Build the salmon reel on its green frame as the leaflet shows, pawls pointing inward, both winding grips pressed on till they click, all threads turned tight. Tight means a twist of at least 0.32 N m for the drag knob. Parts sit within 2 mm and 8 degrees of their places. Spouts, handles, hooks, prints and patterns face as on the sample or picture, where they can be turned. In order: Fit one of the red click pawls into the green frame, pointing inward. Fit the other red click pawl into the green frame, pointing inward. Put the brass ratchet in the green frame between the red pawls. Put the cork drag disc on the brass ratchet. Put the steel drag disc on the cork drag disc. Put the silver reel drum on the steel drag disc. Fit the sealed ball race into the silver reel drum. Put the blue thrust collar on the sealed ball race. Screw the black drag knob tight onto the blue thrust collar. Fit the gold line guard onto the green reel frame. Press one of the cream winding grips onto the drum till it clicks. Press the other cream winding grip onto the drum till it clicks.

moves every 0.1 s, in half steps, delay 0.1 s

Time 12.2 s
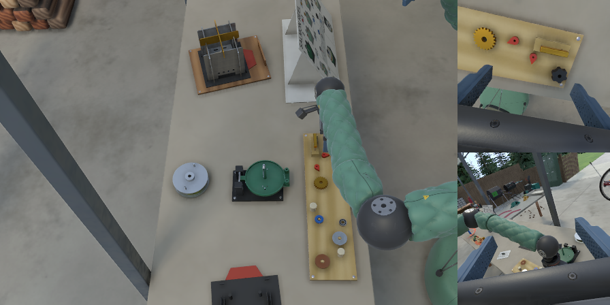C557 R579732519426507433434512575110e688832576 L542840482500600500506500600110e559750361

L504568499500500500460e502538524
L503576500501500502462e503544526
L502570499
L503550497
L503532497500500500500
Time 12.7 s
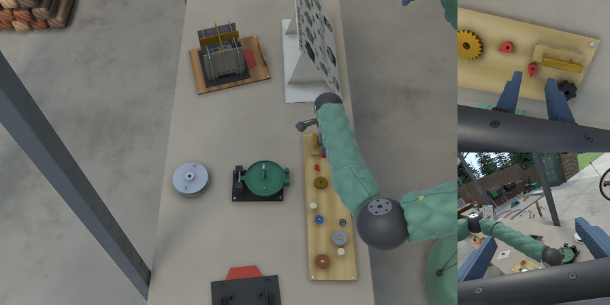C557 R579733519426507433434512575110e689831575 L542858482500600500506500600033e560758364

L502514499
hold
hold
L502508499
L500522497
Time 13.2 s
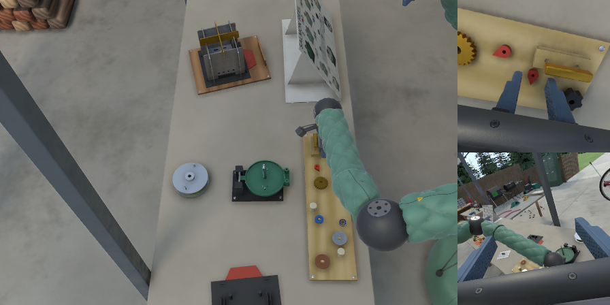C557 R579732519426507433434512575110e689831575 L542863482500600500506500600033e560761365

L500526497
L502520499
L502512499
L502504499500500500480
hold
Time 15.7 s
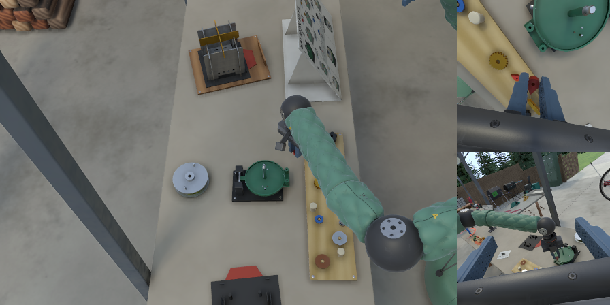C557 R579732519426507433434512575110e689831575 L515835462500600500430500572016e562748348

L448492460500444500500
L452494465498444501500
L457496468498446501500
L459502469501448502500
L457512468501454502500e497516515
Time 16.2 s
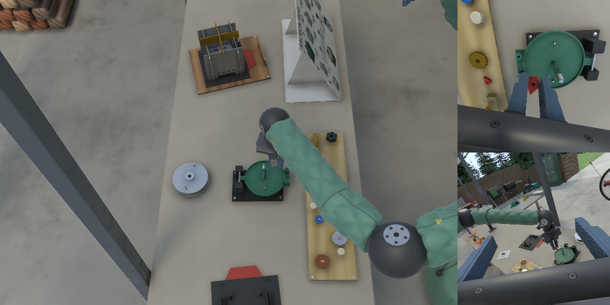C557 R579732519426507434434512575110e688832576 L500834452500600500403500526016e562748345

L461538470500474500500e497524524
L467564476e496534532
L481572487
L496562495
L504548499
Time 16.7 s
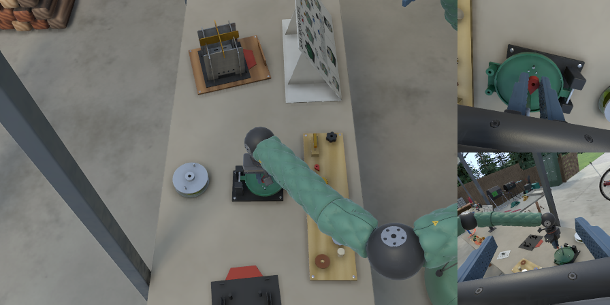C557 R579733519426507434434512575110e688832576 L490846445501600500400501505016e562753346

L504524502
L503510500
L503500500
hold
hold
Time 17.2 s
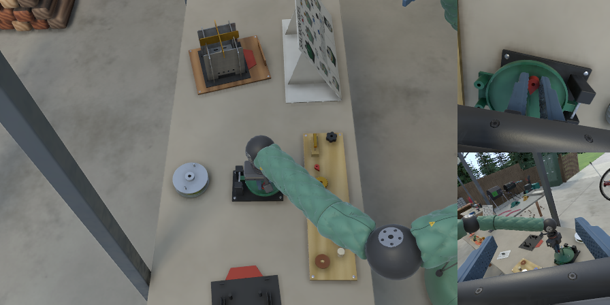C557 R579732519426507433434512575110e688832576 L490854445500600500400500505016e563757348

hold
hold
hold
L504494502
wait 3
L503498500500498500500
L503500497500496500500
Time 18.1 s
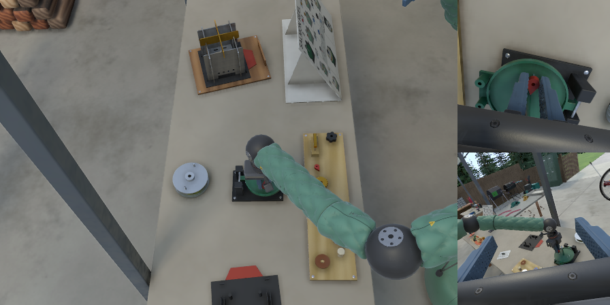C557 R579732519426507433434512575110e688832576 L490854445500600500400500505016e563757348

L503502497500496500500
L503502497
L503504500
L503506500
L503506500
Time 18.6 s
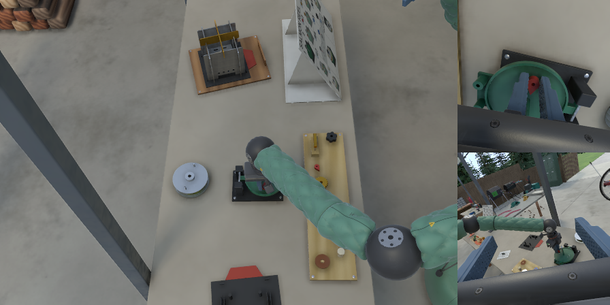C557 R579732519426507433434512575110e688832576 L490856444500600500400500502016e563758348

L503506500
L504506502
hold
L503500500
hold
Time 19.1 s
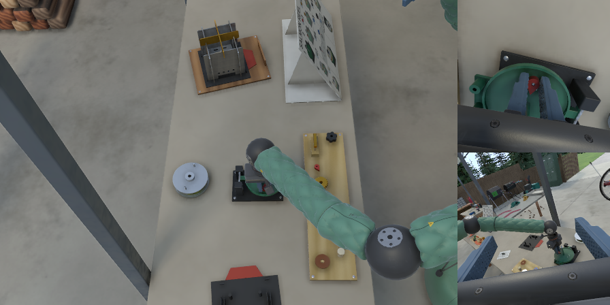C557 R579732519426507433434512575110e688832576 L490858444500600500400500502016e563759348

hold
L503498500498500501510
L503498500500500500506
hold
hold
L503488500
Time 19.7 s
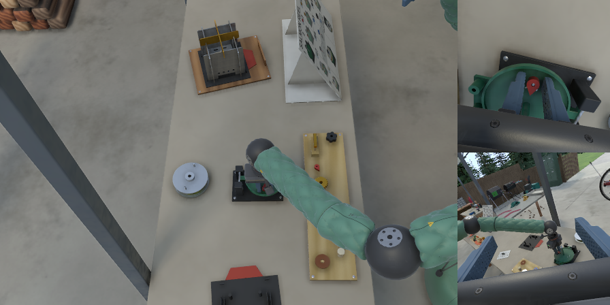C557 R579733519426507433434512575110e688832576 L490858445501600500400501502022e563760348

L503474500
L506456500e493482514
L508438504
L516422510
L533414517
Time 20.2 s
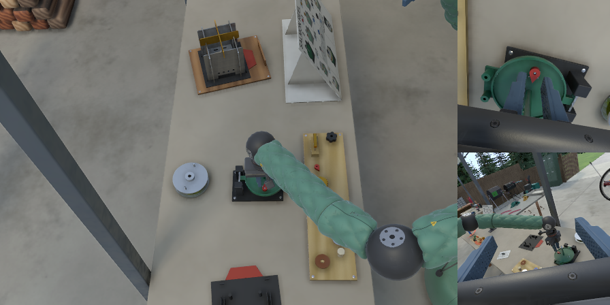C557 R579732519426507433434512575110e689831576 L491848445500600500400500502022e563755346

L548420525498492501511
L562442537500480500500e493482514
L574470545500472500500e494494518
L584494550500472500500e494506524
L589510553499472498500e493514529
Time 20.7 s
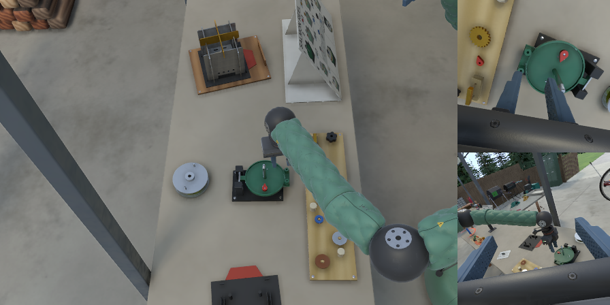C557 R579732519426507433434512575110e689831575 L507833454499600500401499487033e563747343

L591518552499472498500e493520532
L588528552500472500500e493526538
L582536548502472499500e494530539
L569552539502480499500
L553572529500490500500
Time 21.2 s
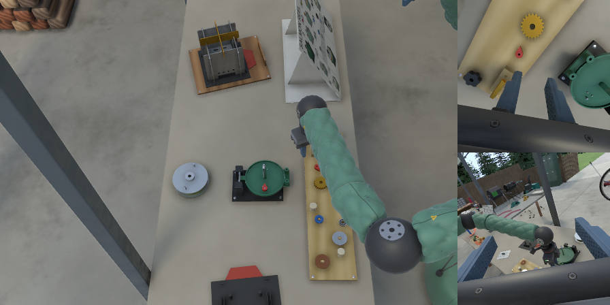C557 R579732519426507433434512575110e688831575 L530842468500600500408500461033e562751349

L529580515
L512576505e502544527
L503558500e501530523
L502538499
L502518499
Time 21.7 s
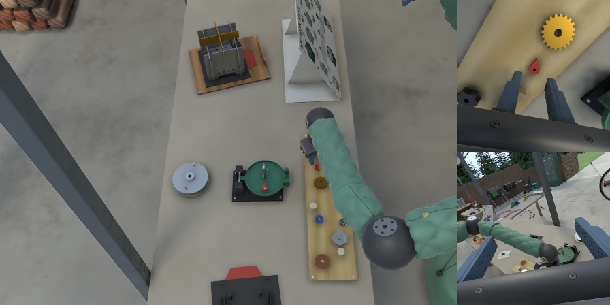C557 R579733519426507433434512575110e688832576 L535861471500600500409500459033e562761354

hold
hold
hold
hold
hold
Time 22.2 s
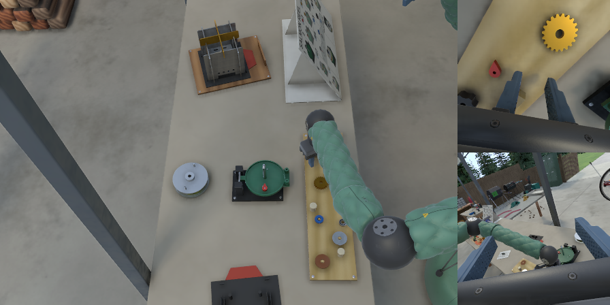C557 R579732519426507433434512575110e689831576 L535863471500600500409500459033e562763355

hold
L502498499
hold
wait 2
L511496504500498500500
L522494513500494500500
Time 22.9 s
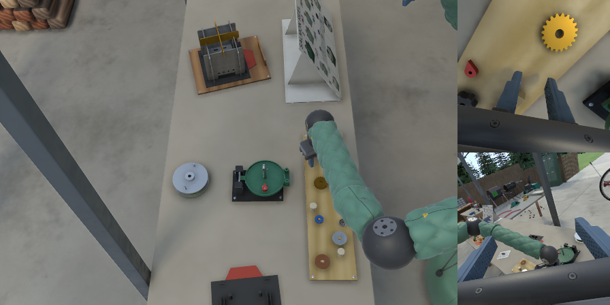C557 R579732519426507433434512575110e688832576 L535863471500600500409500459033e562763355

L535490523500492500500
L547488534500490500500
L559486542500484500500
L564486545500482500500e495510544
L558492540500486500500e495508544
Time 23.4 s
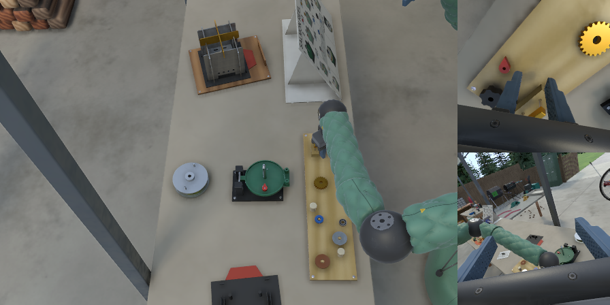C557 R579732519426507433434512575110e689832576 L547861479500600500414500449033e562764359

L544500531500490500500
L526510515
L508514504
L502508499
hold
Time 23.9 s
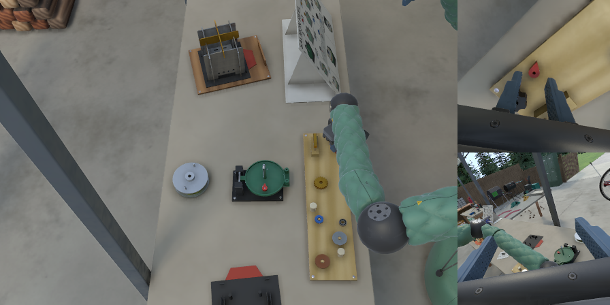C557 R579733519426507433434512575110e688832576 L554863485500600500417500444033e561766365

hold
L502498499
L502500499
L502510499
L502522499500498500500
L502524499
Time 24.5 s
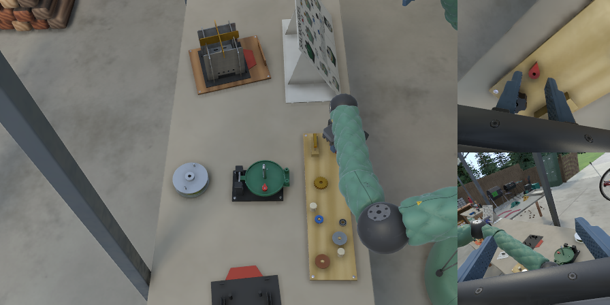C557 R579732519426507433434512575110e688832576 L554864485500600500417500444033e562767365

L502522499
L503512497
L503504497
hold
L502498499500500500480
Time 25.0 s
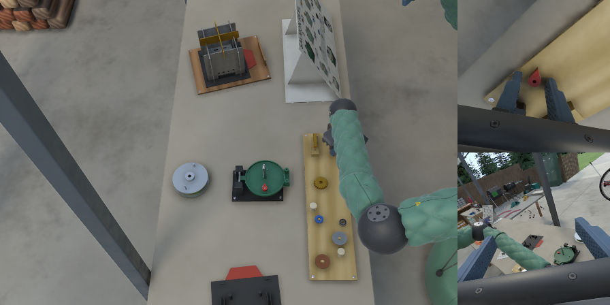C557 R579733519426507433434512575110e688832576 L554869485500600500417500444033e562770366

hold
hold
hold
L500494497
L500484497
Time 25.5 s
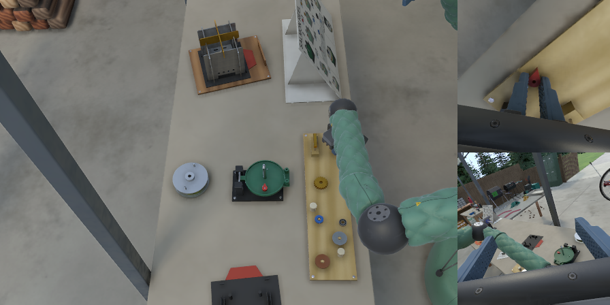C557 R579733519426507433434512575110e688832576 L554869485500600500417500444016e562770366

L500470497500500500496
L490454495e494478500
L477444491e493470495
L453444485500506500500e495472494
L436452480500512500500e496478493
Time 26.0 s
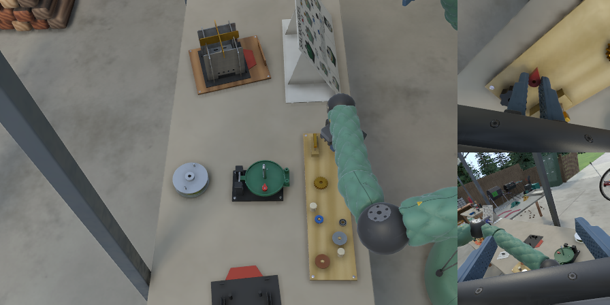C557 R579732519426507433434512575110e688832576 L551860484500600500417500444016e561765364

L432464479500520500500e496480495
L434476477500528500500e497486500
L424482475500532500500e498490504
L413484474501532502500e498492507
L406484472501532502500
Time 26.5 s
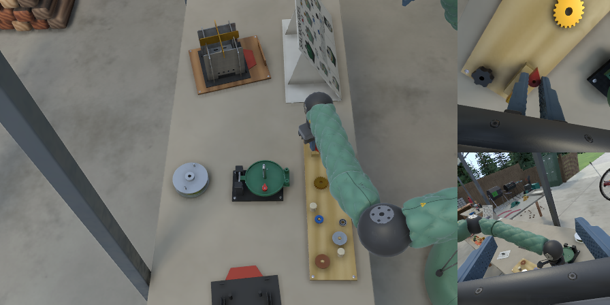C557 R579732519426507433434512575110e689831575 L532852478501600500407501462016e560758361

L407486471500528503500
L406488469498528501500
L407488471500530500500
L421492475501530502500e496502529
L429496478500530503500
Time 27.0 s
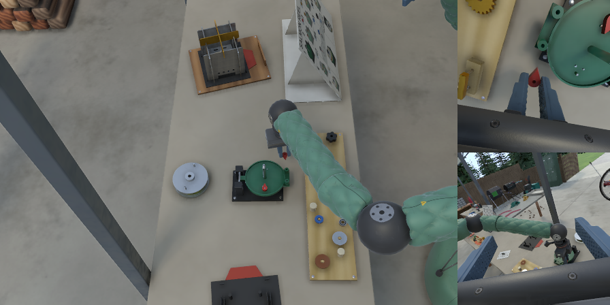C557 R579733519426507434434512575110e689831575 L506849471501600500400501490016e560757361

L443506482498518501500
L457518486
L477524491501502502500
L495522497
L502510499
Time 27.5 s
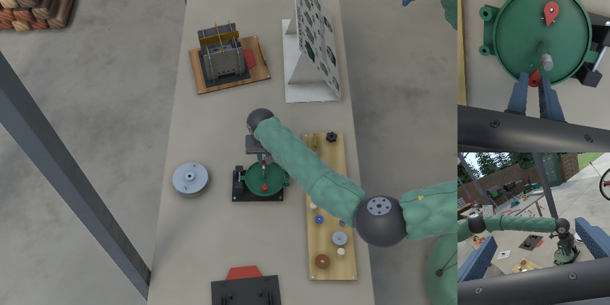C557 R579733519426507433434512575110e689831576 L491853467500600500400500505016e560759366

hold
hold
hold
hold
L503498500500496500500
L503500500500494500500
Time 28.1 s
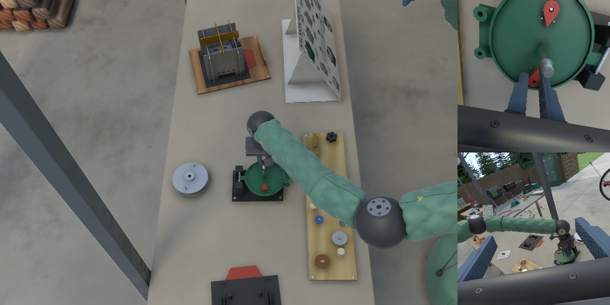C557 R579732519426507433434512575110e689831576 L491854467500600500400500505016e560760366

L502500499
L502502499
L502506499
L504508499
L504508499
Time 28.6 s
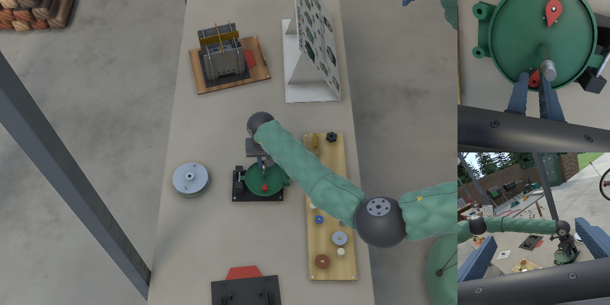C557 R579732519426507433434512575110e689831576 L491856467500600500400500502016e560760366

L502506499
L502502499
L503500500
hold
hold
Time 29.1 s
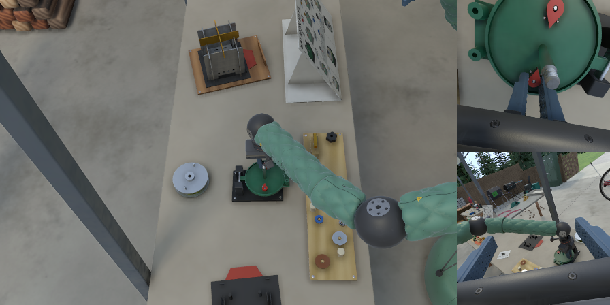C557 R579733519426507433434512575110e689831576 L491858467500600500400500502016e560762367

L502498499500500500510
L502498499500500500506
hold
hold
L504488499
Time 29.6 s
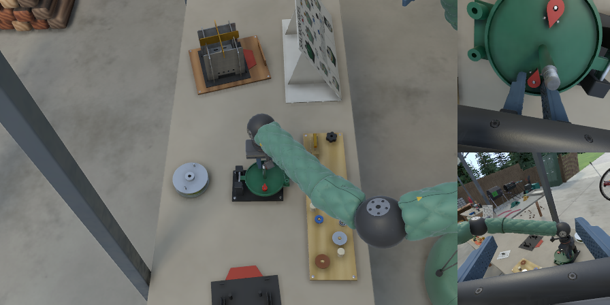C557 R579733519426507433434512575110e689831576 L491858467500600500400500502022e560762367

L504476499e495492519
L515466496
L535462489
L544466484494512500540
L538480483486536502500
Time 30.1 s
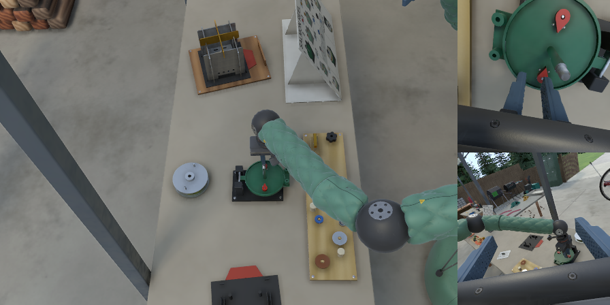C557 R579732519426507433434512575110e688832576 L496851465500600500400500503022e560757362

L535492486477556504500
L531496487472564508500e493482532
L532500486475564511500e492478528
L537500482476566515500
L544502481477568517500
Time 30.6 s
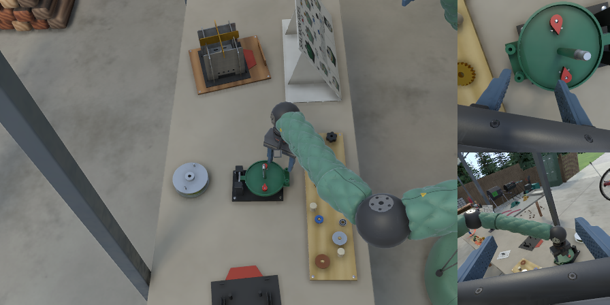C557 R579733519426507433434512575110e689831575 L505851461487597481416499555062e559751362

L547502481480566520500
L548504483482564523500e499482493
L550506484485566523500e501484486
L548504488489566525500e503486479
L549504490493566526500
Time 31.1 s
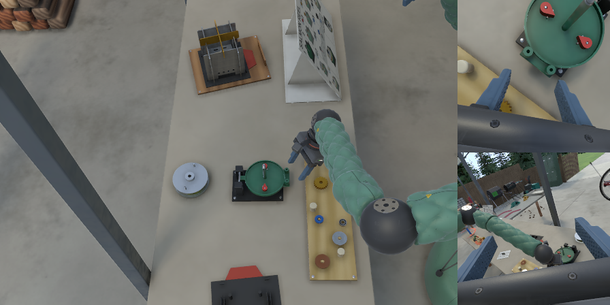C557 R579732519426507433434512575110e688832576 L518852457455588484466500594062e559744356

L546504493496566527500
L540504495499566527500
L536504499502564527500
L535504502506564526500e526540428
L536510499507548520500e525548437
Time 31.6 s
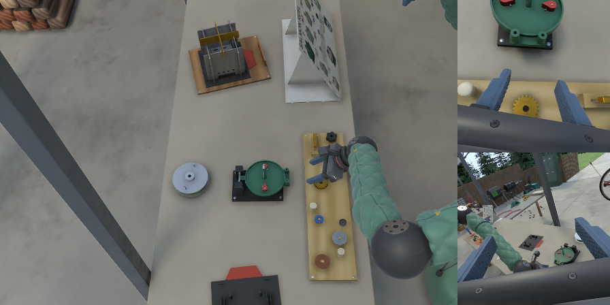C557 R579732519426507433434512575110e688832576 L528854456435574514522500598062e562742343

L538522489505522509500
L532528494
L517528499
L506518500
hold
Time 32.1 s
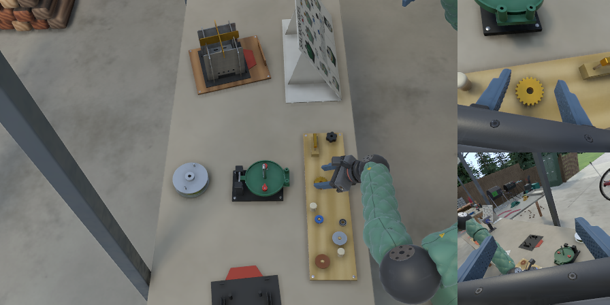C557 R579732519426507433434512575110e688832576 L536860455434568531543500590062e567751333

hold
hold
hold
L501506502
L501514502
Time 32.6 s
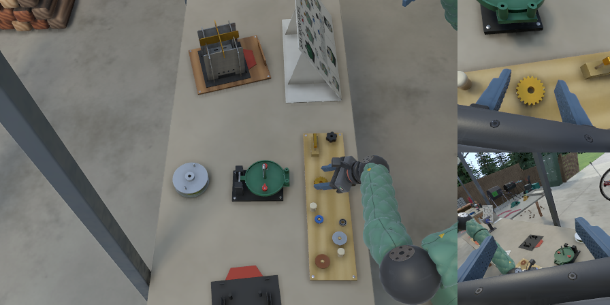C557 R579732519426507433434512575110e688832576 L535861454434568531542500591062e567752333

L503520500
L503518500
L501516502
L503512500
L503506500
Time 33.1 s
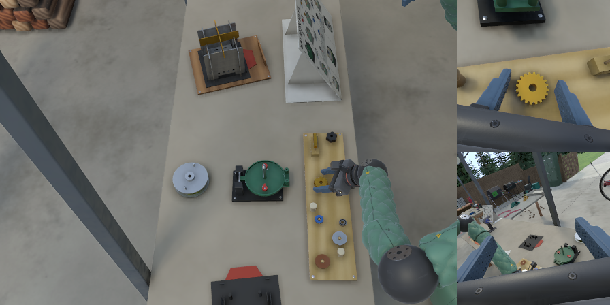C557 R579732519426507433434512575110e688832576 L535867455434568531542500591062e567755335

L503502500
hold
hold
L501496502500500500478
hold
L503496500
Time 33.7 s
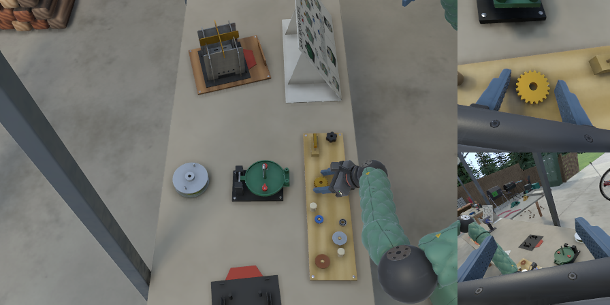C557 R579732519426507433434512575110e688832576 L535868455434568531542500591062e567756335

hold
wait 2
L503494500498500501494
L503484500
L498468501
L487450500
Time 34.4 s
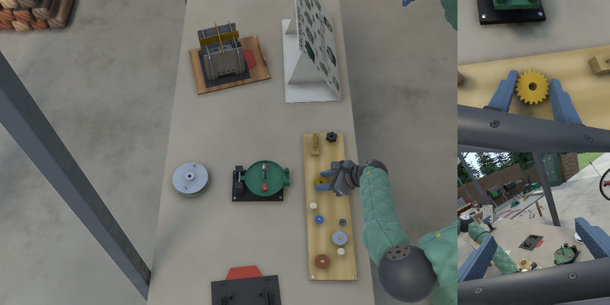C557 R579732519426507433434512575110e688832576 L535867455434568531542500591045e567756335

L472436500e494456500
L452428502501502502500e494448500
L434428503500504500500
L423434502500506500500
L416434503500506500500
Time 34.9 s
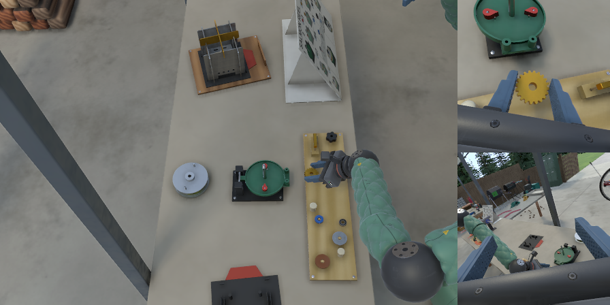C557 R579732519426507433434512575110e689832575 L525851455434568532544500590045e566744332

L419440503500504500500
L417440504500504500500
L419440503500506500500e491456526
L420444502501506502500
L433464501e491490526
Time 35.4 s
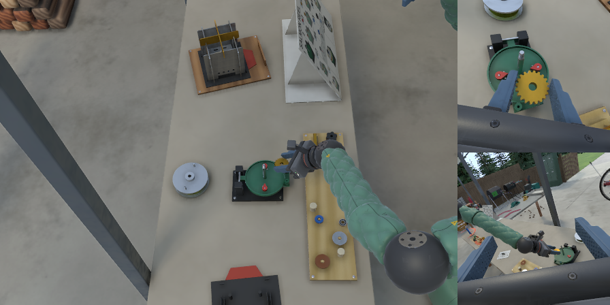C557 R579733519426507433434512575110e688832576 L501835456436568536549500587045e566730333

L449486501e491520521
L474506501e491530521
Re497500497 L494514500e493524516
L503512500500502500500e493522516
L503498500e493508519
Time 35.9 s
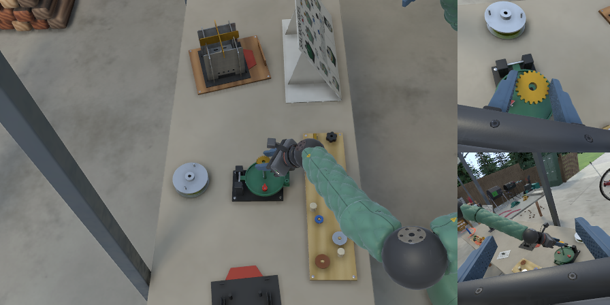C557 R579733519426507433434512575110e688832576 L489833456436568537550500587045e565731334

Le493504519
hold
L501494502
L504506502
L503512503
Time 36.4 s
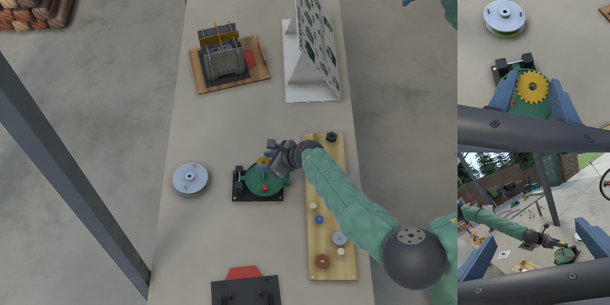C557 R579732519426507433434512575110e689831576 L489834456437568537550500586045e565732334

L503518503
L504522502
L504528502
L503532500
L504542499
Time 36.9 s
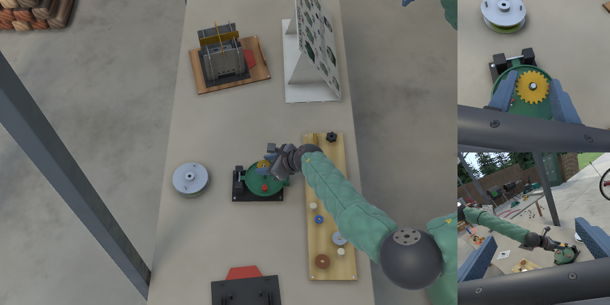C557 R579732519426507433434512575110e689831576 L489840457437568537550499586045e565736335

L503548500
L503548500
L503542500
L504530499
L504516499
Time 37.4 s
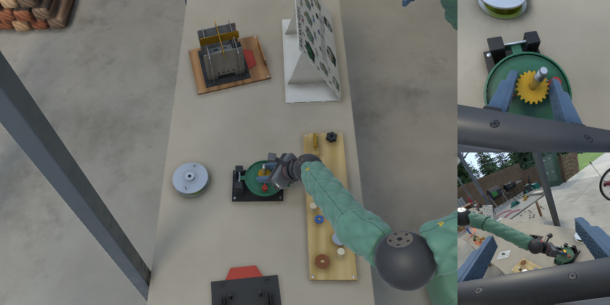C557 R579732519426507433434512575110e689831576 L489853457437568537550500586045e564745338

L503506500
hold
hold
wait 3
L504494502
hold
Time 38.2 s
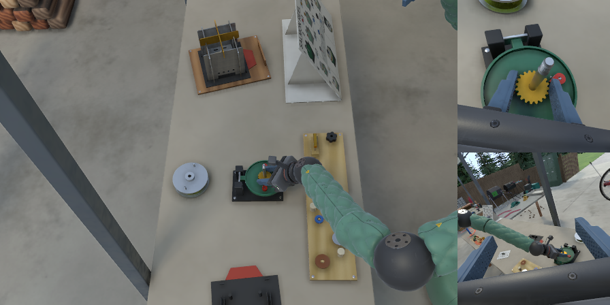C557 R579732519426507433434512575110e689831576 L489856457437568537550500586045e564747339

hold
hold
L503496500500500500510
hold
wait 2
L509494498
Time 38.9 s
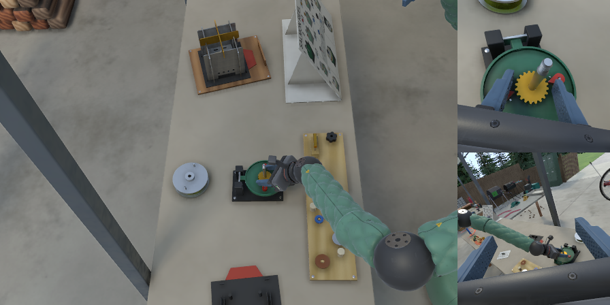C557 R579732519426507433434512575110e689831576 L489856457437568537550500586055e564747339

L515486493
L524476482
L538468471
L549468453500500500506
L555476435
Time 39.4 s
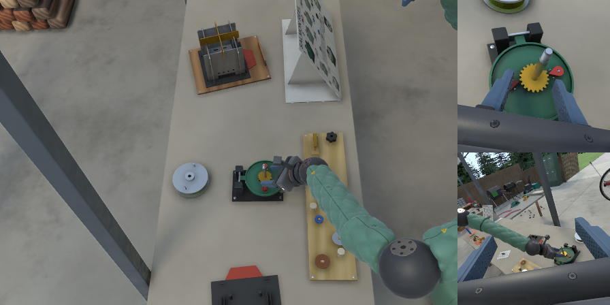C557 R579733519426507433434512575110e689831576 L494852453437568537550500586055e566745332

L556486421500494500500
L553494414500484500500
L549502409498480501500
L547508410500482500500e535508445
L547510410500484500500
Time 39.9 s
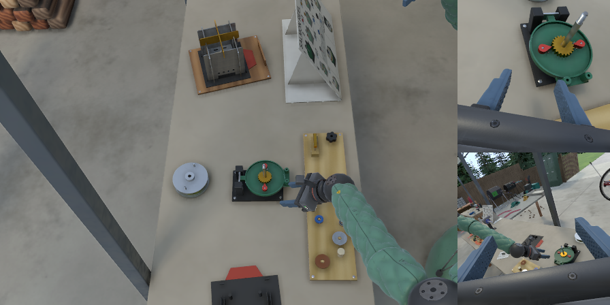C557 R579732519426507433434512575110e689831576 L508849431433568531542500591061e577745311

L545510410499486498500
L545512410499488498500
L546512409498486501500
L546512412498486501500
L544512413500486500500
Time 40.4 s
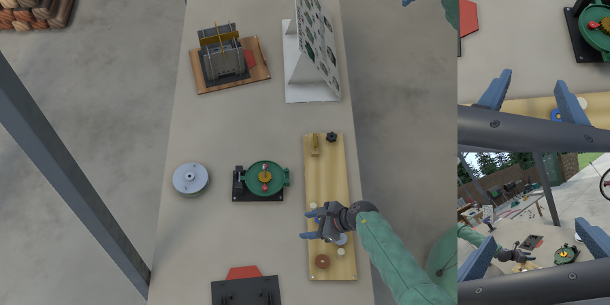C557 R579732519426507433434512575110e689831576 L520853406430568521529500596061e590746293

L541514421500486500500e539500459
L534514435500490500500e528500474
L522516458
L511520483
L505516496
